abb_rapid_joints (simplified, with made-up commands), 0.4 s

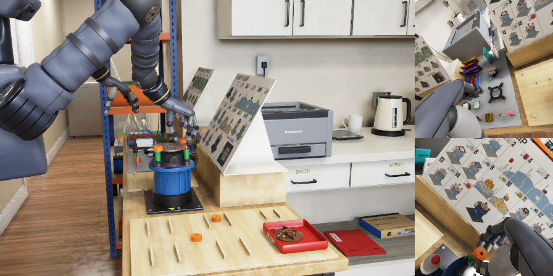R joints 135 13 -133 112 81 -56 109, 527 -57 194, 4 0 -100, 98 -20 4, 18, tips 14 30 124, 24 63 125, 6 63 125, -11 43 56, -22 42 51. L joints 66 71 -42 126 70 -91 47, 470 306 241, 0 0 -100, -100 0 0, 96, tips 15 12 123, 21 -106 124, 4 -106 125, -13 -107 122, -28 -104 102. Torso joints 636. Base. Camera -62 -1149 446, 52 83 -20, 85 -53 -1
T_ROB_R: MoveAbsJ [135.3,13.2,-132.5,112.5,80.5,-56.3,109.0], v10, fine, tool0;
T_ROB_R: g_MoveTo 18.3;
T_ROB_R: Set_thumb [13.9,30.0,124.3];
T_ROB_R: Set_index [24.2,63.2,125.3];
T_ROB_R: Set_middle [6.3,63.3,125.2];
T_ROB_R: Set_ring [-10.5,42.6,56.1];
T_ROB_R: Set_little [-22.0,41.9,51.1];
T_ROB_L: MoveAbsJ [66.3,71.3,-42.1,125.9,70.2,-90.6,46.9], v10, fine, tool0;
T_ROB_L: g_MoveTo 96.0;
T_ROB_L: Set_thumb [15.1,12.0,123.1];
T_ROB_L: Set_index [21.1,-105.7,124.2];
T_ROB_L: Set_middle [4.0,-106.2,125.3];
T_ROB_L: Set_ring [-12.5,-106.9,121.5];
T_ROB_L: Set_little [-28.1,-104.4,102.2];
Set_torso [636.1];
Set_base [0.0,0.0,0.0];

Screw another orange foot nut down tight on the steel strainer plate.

T_ROB_R: MoveAbsJ [119.4,4.8,-117.6,91.0,95.4,-97.7,140.4], v300, fine, tool0;
T_ROB_R: g_MoveTo 3.7;
T_ROB_R: Set_thumb [18.2,42.2,121.2];
T_ROB_R: Set_index [22.8,57.5,123.8];
T_ROB_R: Set_middle [6.1,58.6,123.4];
T_ROB_R: Set_ring [-10.8,42.9,55.7];
T_ROB_R: Set_little [-21.6,41.8,51.1];
T_ROB_L: MoveAbsJ [66.2,71.5,-42.1,125.9,70.3,-90.4,46.8], v10, fine, tool0;
Set_base [0.0,0.1,0.0];
